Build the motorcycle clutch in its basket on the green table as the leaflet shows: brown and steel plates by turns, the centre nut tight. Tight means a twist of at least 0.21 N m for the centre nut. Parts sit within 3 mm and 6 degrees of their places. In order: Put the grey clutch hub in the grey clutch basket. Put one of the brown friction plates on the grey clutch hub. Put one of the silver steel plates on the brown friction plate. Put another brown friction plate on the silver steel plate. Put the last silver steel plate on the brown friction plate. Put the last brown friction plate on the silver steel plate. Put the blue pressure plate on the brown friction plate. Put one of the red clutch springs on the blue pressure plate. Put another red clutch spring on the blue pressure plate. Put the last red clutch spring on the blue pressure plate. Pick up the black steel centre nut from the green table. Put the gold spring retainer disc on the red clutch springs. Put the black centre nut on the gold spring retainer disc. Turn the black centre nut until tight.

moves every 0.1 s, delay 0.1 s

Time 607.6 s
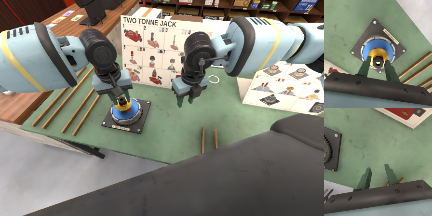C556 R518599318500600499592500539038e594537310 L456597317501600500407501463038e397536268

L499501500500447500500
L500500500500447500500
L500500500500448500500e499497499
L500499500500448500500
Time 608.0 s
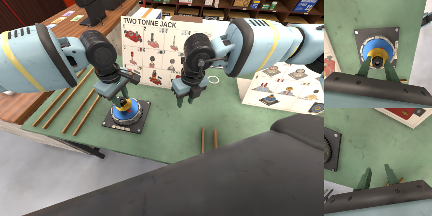C556 R518600318500600499592500539038e594537310 L456598317501600500462500407038e397535268

L500499500500447500500
L500500500500447500500e502496501
L500501500500448500500
L500500500500448500500e501495500
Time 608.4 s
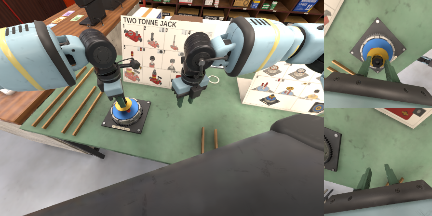C556 R518599318500600499592500539038e594537310 L456597317501600500549500413038e398533268

L500500500500447500500
L500500500500447500500e501495500
L500501500500448499500
L500499500500448500500
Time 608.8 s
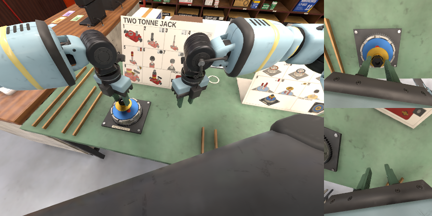C556 R518599318500600499592500539038e594537310 L456598317501600500594499466038e398531268

L500499500500447500500e500494499
L500500500500447500500
L500500500500447500500e501494500
L500499501500448500500
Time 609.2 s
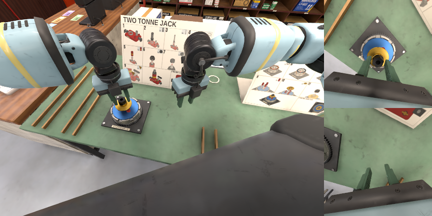C556 R518599318500600499592500539038e594537310 L456597317501600500590500544038e399529268

L500500500500448500500
L500501500500447500500e501494499
L500500500500459500500
L500499500501481500500
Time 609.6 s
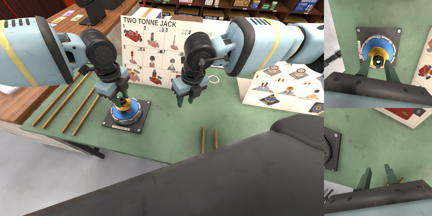C556 R518599318500600499592500539038e594537310 L456597317501600500533500595038e399527268

hold
L500500500500500500500
hold
L500500500500500500477
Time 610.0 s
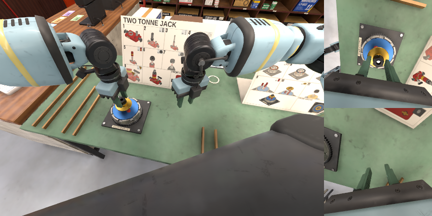C556 R518599318500600499592500539038e594537310 L456597317500600500523500597038e399527268

hold
hold
hold
L500500499500512500500
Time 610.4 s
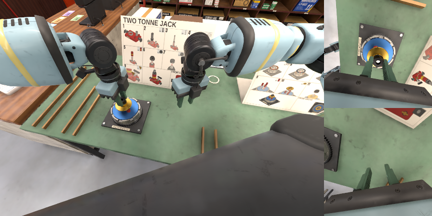C556 R518599318500600499592501539038e594537310 L456597317501600500523500597026e399527268

L500500499499534500500
L500500499499548500500e498505500
L500500499500553500500
L500500500500553500500e500504501
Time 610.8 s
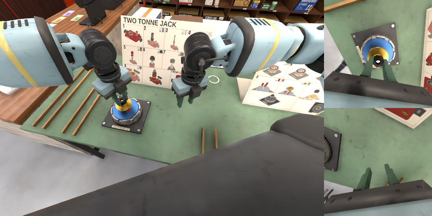C556 R518599318500600499592500539038e594537310 L456597317501600500570499571026e399528268

L500500500499552500500
L500501500500553500500
L500501500500553500500e499504500
L501501500500553500500
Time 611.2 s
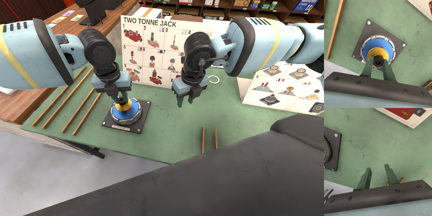C556 R518599318500600499592500539038e594537310 L456597317501600500600499499026e398531268

L501501500500553500500
L501501500500553500500e501502501
L501501500500553500500
L502501500500553501500
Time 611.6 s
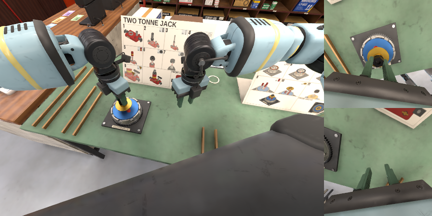C556 R518599318500600499592500539038e595537310 L456597317501600500568499427026e398532268

L502501499500553500500e501503501
L502501499500553500500
L502501499500553500500
L502501499500553500500e501503501
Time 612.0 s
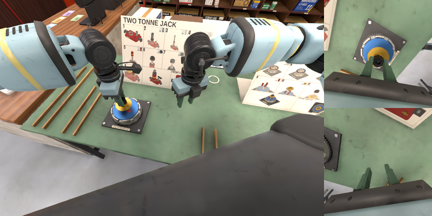C556 R518599318500600499592500539038e594537310 L456597318501600500494500400026e398533268

L502501498500553500500
L502501498500553500500
L502501498500553500500e501502501
L502501498500553500500
